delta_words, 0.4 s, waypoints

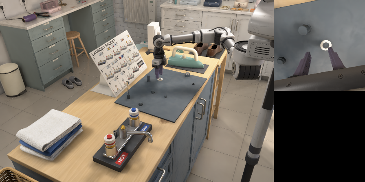R 101 780 1404, 1 100 -1, 47 1 88, 45. Base. Camera 838, -3 54 84, 100 5 0

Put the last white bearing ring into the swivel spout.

R right 7 down 22 away 20 tipaway 0 B500500500
